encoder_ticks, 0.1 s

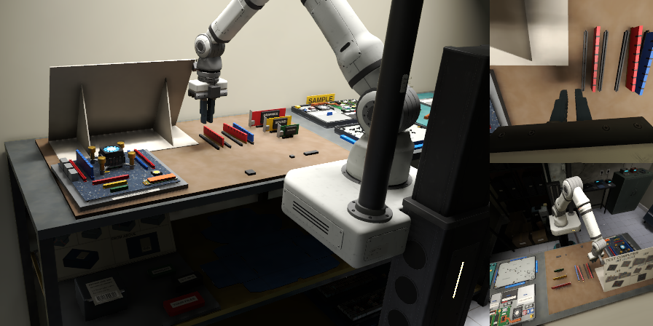R joints -19 39 96 0 45 13, 599 185 955, 1 1 -100, 10 -99 -1, 12. Torso joints 554. Base. Camera -696 832 1430, 78 -48 -39, -50 -86 6
1833,2487,3144,2051,2556,2195,12,554,0,0,2048

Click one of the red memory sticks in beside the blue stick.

1896,2490,3144,2051,2553,2128,12,554,0,0,2048
